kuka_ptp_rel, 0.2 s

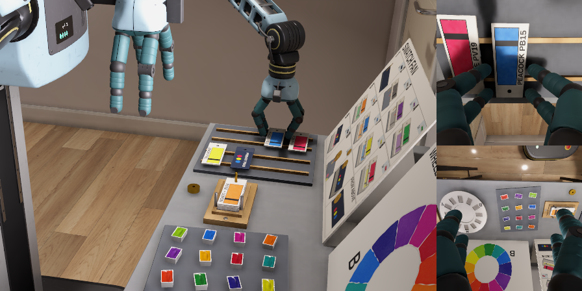R joints 137 79 -107 115 -69 112 129, 366 -348 320, 0 0 -100, 0 100 0, 112, tips 19 -66 131, 19 66 131, -19 66 131, -19 -66 131. L joints 93 36 -115 82 -84 67 -137, 529 193 30, 0 0 -100, -100 4 0, 44, tips 19 30 131, 19 -30 131, -19 -30 131, -19 30 131. Torso joints 637. Base. Camera 579 -1092 611, -13 89 -44, 99 16 3

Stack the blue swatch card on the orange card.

L: PTP_REL {A1 -0.02, A2 -0.03, A3 0.01, A4 -0.05, A5 0.02, A6 0.00, A7 -0.03}
L: GRIP(42.0)
L: SET_thumb({thumb_x 0.0, thumb_y -2.6, thumb_z 0.0})
L: SET_index({index_x 0.0, index_y 2.7, index_z 0.0})
L: SET_middle({middle_x 0.0, middle_y 3.2, middle_z 0.0})
L: SET_ring({ring_x 0.0, ring_y -3.2, ring_z 0.0})
